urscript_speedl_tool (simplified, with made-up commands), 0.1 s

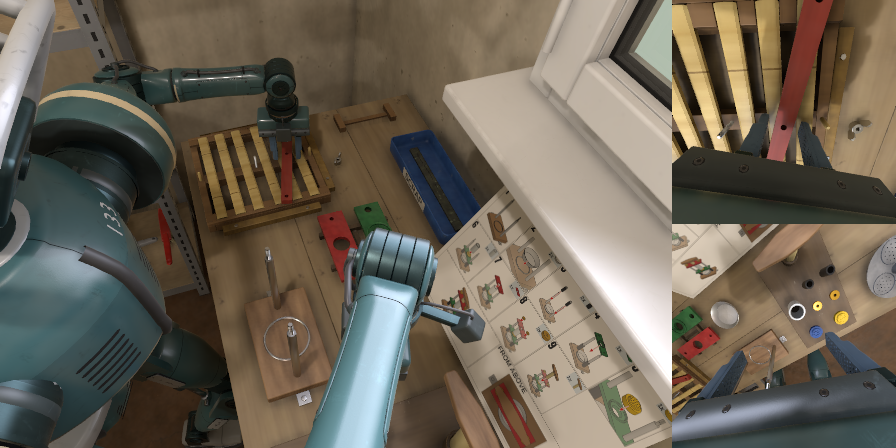R 57 573 226, 0 100 0, -2 0 -100, 110. L -104 800 806, 0 100 0, 100 0 6, 42. Base. Camera 845, 1 80 60, 100 -1 0

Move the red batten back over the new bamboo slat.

right: speedl(in_tool([0.000, 0.000, 0.000, 0.00, 0.00, 0.00]), a=5)
right: rq_move(0)
left: speedl(in_tool([-0.001, 0.001, 0.000, 0.04, 0.08, 0.00]), a=5)
left: rq_move(251)
set_base([0.000, 0.000, 0.00])
